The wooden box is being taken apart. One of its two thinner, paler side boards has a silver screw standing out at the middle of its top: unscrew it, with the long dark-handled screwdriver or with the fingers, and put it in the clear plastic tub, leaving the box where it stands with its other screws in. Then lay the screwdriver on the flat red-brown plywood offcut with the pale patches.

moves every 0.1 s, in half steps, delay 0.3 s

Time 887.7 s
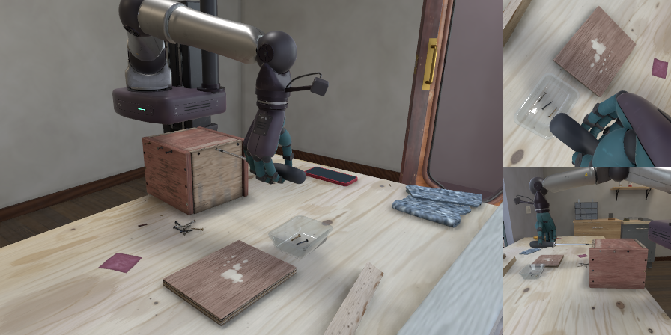C519 R516566437537579548445561442023t515527624i521564625m504565625r487562621l472561609e437489479

R494504500533500462500
R496504501534500463500
R496504501536500462500
R496504501536500462500
R496502501533502465500
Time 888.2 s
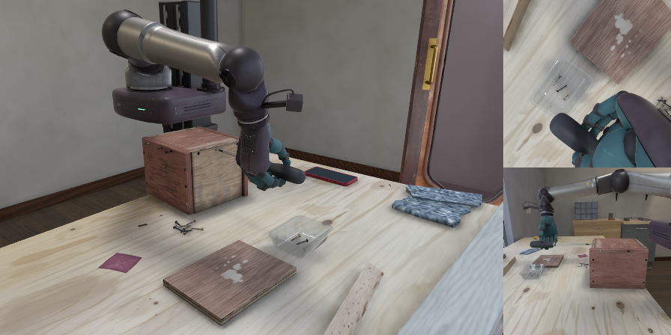C519 R516566437555553565464585461023t515527624i521564625m504565625r487562621l472561609e429500475

R496502501522502474500
R497498503
hold
hold
R498496504500500497500
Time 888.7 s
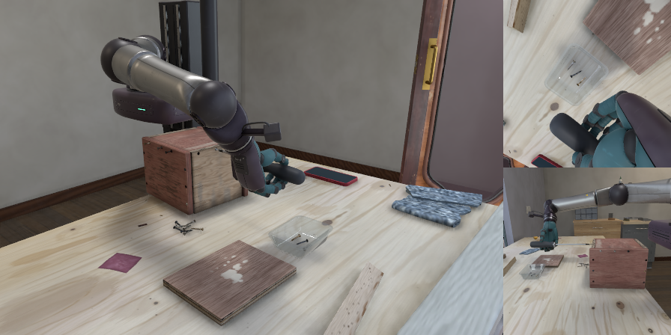C519 R516566437564522574486598483023t515527624i521564625m504565625r487562621l472561609e428514474

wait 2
R500494503
R501492501497502500500
R503490503490502509500
R503488503478502520500
R503486503470500530500
